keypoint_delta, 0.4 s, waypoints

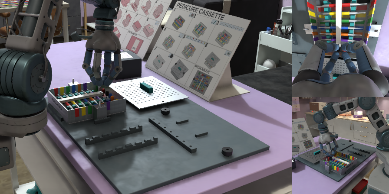R -132 456 1204, -5 97 -23, 23 24 94, 18, tips 0 -19 157, 18 0 157, 0 19 158, -18 0 158. Base. Camera 544, 1 39 92, 100 -2 0

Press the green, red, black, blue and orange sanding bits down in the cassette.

R500497500501502504499500496t500500500i499500500m500499500r500500500 B500500500
